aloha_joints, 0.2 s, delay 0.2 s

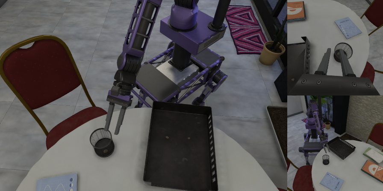R joints -22 43 -2 95 128 8 47, 671 269 143, 64 34 -69, 47 -88 0, 29. Torso joints 85. Camera 805 605 799, -39 -46 -80, -76 65 0
[-0.381, 0.759, -0.028, 1.666, 2.238, 0.136, 0.821, 0.36, 0.085]

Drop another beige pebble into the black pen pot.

[-0.754, 0.674, -0.298, 1.878, 2.518, 0.209, 0.749, 0.36, 0.086]
